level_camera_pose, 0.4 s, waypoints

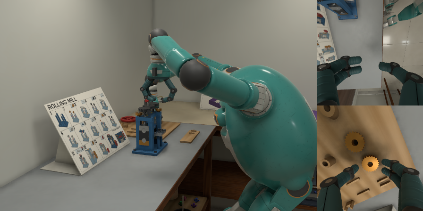R -38 525 1928, 0 100 0, 65 0 -76, 53, tips 0 -35 145, 12 34 147, -12 35 147. L 0 294 1385, 0 100 -1, 90 -1 -43, 34, tips 0 26 130, 12 -25 130, -12 -25 130. Base. Camera 1369, 0 22 98, 100 1 0
R490631732500600500565500424053t500500500i500500500m500500500 L500573596500600499590499457034t500500500i500500500m500500500 B500500500

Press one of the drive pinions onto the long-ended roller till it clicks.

R490635732500600500565500424053
